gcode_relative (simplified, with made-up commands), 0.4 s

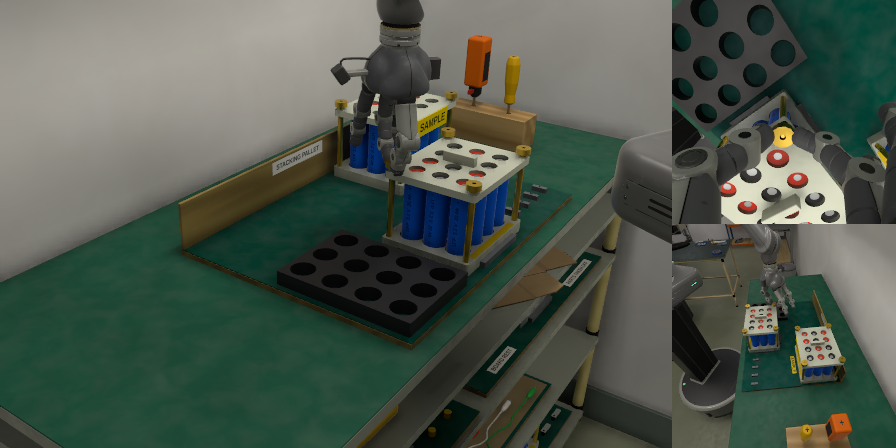R 532 204 172, 0 0 -100, 97 -24 0, 16, tips 0 -22 175, 30 98 175, 0 17 177, -30 95 177. Base. Camera -393 843 623, 77 -45 -45, -50 -87 2

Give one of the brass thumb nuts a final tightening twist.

G91 G1 X0.0 Y-0.3 Z-0.4 A0.0 B-0.1 C-11.1 S0.7
